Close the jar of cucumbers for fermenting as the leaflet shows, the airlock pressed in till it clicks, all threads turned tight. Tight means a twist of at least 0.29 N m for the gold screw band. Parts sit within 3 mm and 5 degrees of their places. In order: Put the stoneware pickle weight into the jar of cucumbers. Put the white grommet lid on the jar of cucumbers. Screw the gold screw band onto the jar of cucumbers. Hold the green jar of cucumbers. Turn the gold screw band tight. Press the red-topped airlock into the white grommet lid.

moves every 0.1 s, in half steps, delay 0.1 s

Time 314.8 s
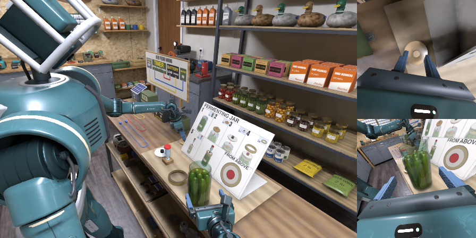C526 R528638378484517597599500516110e471624288 L517661502536593502505500400042e423607493

L506516501
hold
hold
L500500500500500500460
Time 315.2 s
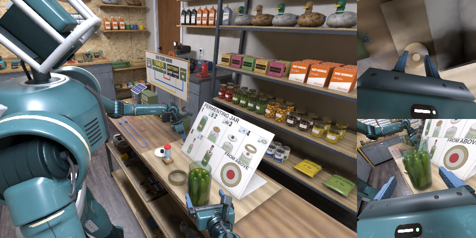C526 R528638378484517597599500516110e471624288 L518663502536593502505500400042e423608492

L500500500500500500460
L500500500500500500461
hold
hold
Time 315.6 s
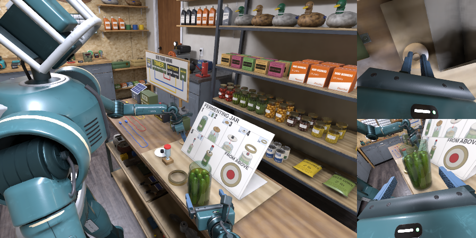C526 R528638378484517597599500516110e471624288 L518663502536593502505500400019e423608492

hold
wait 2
L496474498
L487448495
L462434487500506500500
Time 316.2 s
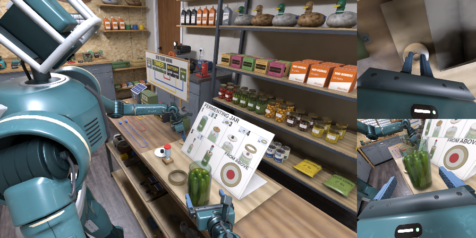C526 R528638378484517597599500516110e471624288 L517659502536593502505500400019e422606494

L438436476500514500500
L438436455500518500500
L453438430500518500500
L485448409498522501500
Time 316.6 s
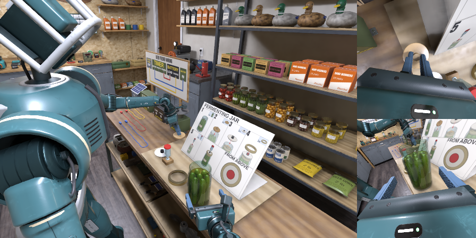C526 R528638378484517597599500516110e471624288 L506646495536593499496500400019e410599499

L510460397498528501500e531516489
L527464390498528501500
L532466389500522500500
L531464392500520500500
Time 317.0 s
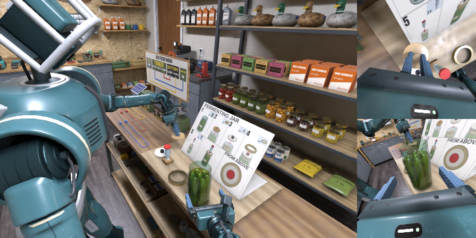C526 R528638378484517597599500516110e471625288 L508637474535593492478500402019e419603496

L530466393498520501500
L530466393498520501500
L531466392500520500500
L530464391500520500500
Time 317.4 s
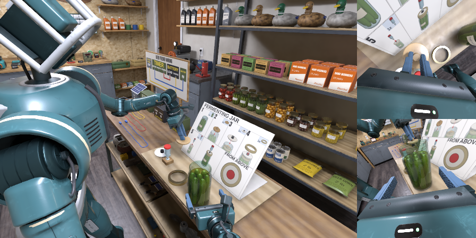C526 R528638378484517597599500516110e471624288 L514630451533593487464500407019e435606489

L528464392500520500500
L530466393500520500500
L530466393499520498500e577496439
L530464393499520498500e575490435
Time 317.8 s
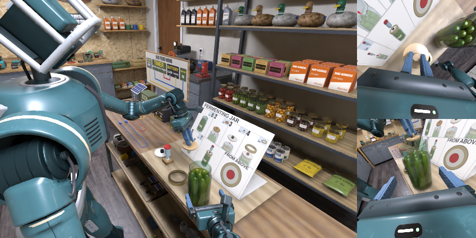C526 R528638378484517597599500516110e471624288 L520622429531593483451500413019e452605478

L529466396497520499500e572468449
L525470408500516500500e563462458
L520474426500514500500
L511484456
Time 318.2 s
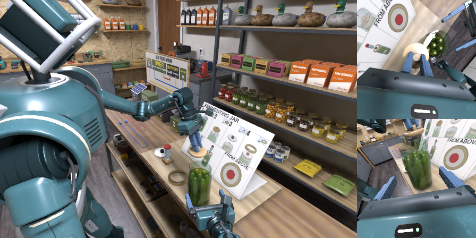C526 R528638378484517597599500516110e471625288 L526616408529593479440500420019e465599468

hold
L500500500
hold
L499500496
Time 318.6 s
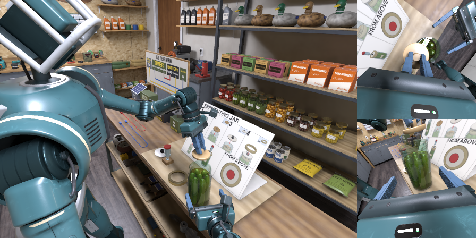C526 R528638378484517597599500516110e471625288 L527615405528593478438500421019e467599467

L497500478
L494502458
L492504452
L495508457
